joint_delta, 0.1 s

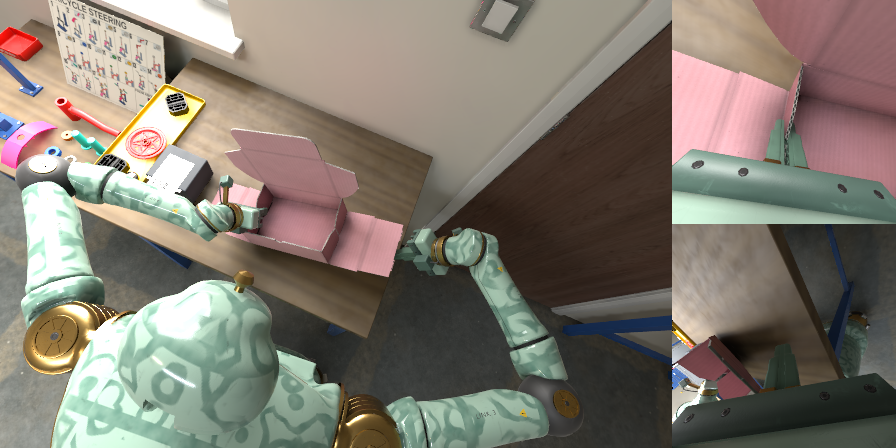R joints 115 69 -107 105 -78 75 -155, 503 -262 859, -1 57 -82, -35 -77 -53, 0. L joints 108 48 -113 132 54 -69 127, 515 125 804, 58 -28 -77, -3 -94 33, 2. Torso joints 182. Base. Camera 208 -102 1641, 38 2 -93, 30 -95 10

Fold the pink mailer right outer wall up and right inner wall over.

R496486494514500471531500 L506486496497516475504498 B500500500
